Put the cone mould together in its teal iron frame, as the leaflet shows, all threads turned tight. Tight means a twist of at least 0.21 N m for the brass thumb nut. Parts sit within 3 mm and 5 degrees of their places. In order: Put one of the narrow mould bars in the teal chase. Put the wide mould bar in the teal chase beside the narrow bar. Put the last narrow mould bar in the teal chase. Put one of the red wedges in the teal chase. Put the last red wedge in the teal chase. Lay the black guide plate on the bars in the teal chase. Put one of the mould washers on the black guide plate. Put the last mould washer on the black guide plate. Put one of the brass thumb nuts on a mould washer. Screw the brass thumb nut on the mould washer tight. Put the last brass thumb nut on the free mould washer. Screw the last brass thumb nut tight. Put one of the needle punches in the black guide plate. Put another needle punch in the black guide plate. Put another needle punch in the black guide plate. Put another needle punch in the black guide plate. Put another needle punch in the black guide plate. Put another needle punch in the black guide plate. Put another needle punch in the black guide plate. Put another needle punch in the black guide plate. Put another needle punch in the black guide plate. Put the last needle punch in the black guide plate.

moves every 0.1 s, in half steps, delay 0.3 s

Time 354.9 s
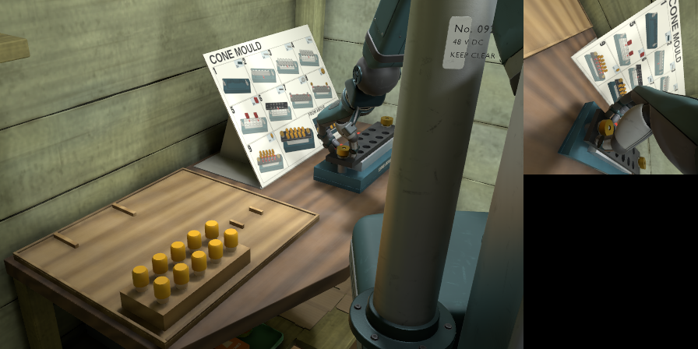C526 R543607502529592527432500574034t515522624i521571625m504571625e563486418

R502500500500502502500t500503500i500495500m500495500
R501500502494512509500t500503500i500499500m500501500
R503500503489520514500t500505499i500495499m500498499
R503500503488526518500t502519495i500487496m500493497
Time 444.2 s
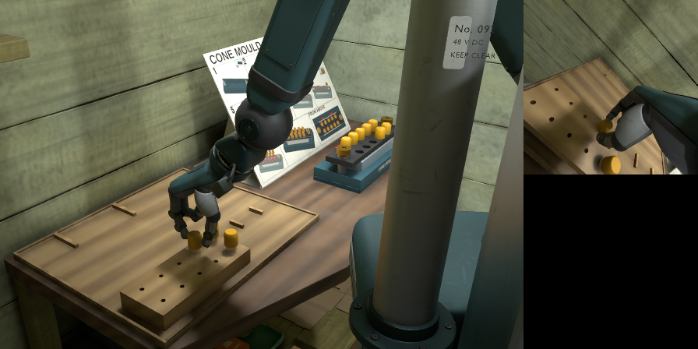C526 R475610424500600500415500553012t515527624i516566625m506543574e537480390

Rt500504499i500495498m500500499
Rt500509498i501491497m500500497
R500496500t501513496i502488496
R500480500m500500497
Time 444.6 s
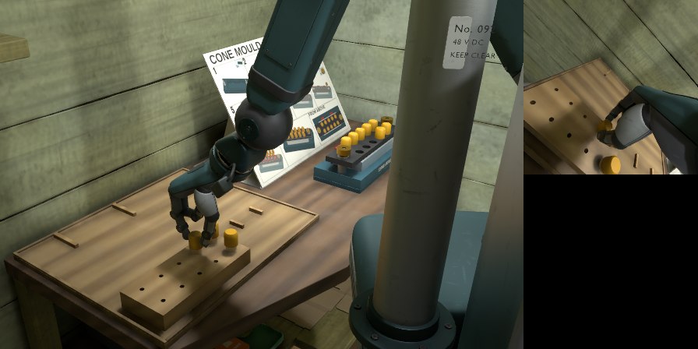C526 R475610424500600500415500553009t515529624i515564626m506543574e537480390

R500460500i502488497m500500497
R500446500t501512497m500500497
R503442503500502500500m500500497
R518446519500506500500m500500497
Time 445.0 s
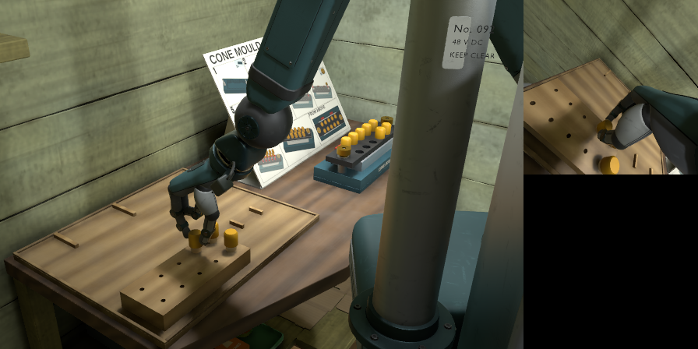C526 R475608424500600500415500553007t515531624i515563625m506543571e538479389

R536454539500512500500
R555470562498520500500m500500497
R570484578498526500500
R578492586500528500500
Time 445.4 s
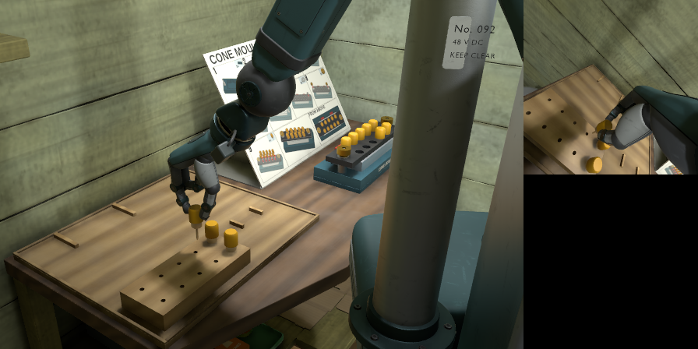C526 R476597426500600500416500555007t515531624i516562625m506544567e547474384

R581494589500528498500m500501498
R581494589500528498500
R581492591500528498500
R583492592502528500500
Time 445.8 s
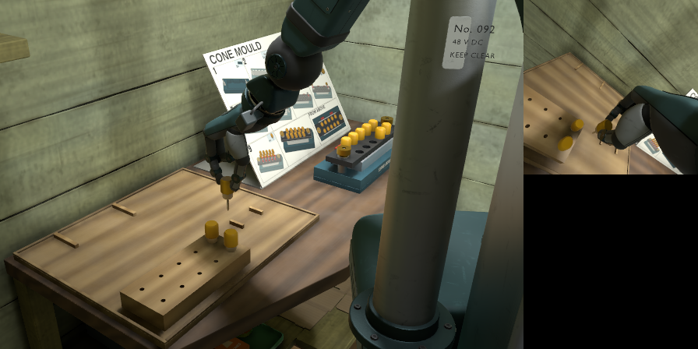C526 R489593440500600500427500568007t515531624i516562625m506544565e554472386

R583494590502528500500
R585494590500526498500
R585494590500526498500
R585492590502524499500
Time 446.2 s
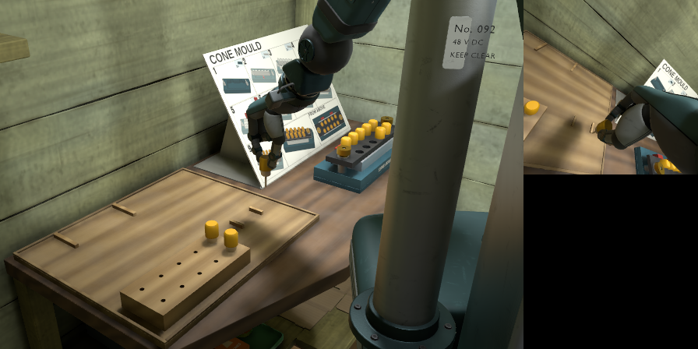C526 R504591458500600499442500581008t515531624i516562625m506545563e558472390

R583494590502524499500
R583494590500524500500
R583494590500522500500
R584492588502520499500
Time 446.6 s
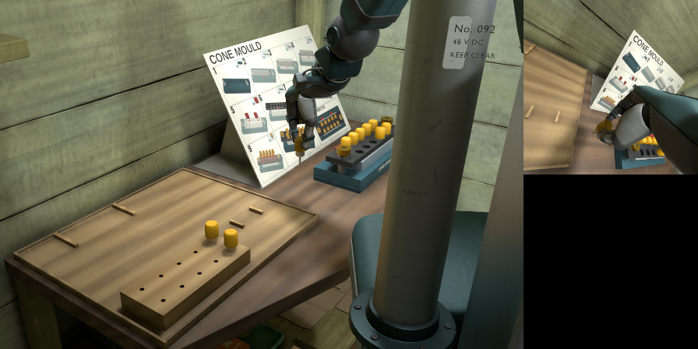C526 R520589476500600499458500591008t515531624i516562625m506545563e562473396

R586494588502520499500
R584494588500520500500
R584494588500518500500
R582494587502516499500
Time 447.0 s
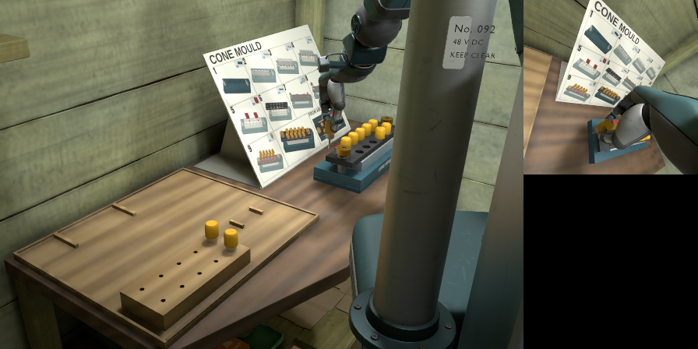C526 R536588494500600499473501596008t515531624i516562625m506545563e566476405

R579498583502516499500
R564516567502512500500
R548534548502508500500
R527544525502504500500
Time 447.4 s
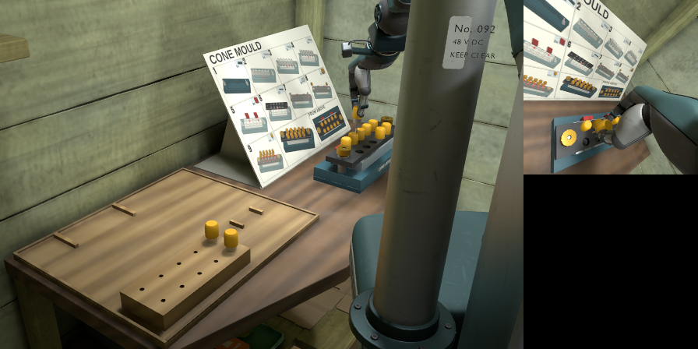C526 R553587512500600499487501599008t515531624i516562625m506545563e570482414

R512542509
R504526501
hold
hold
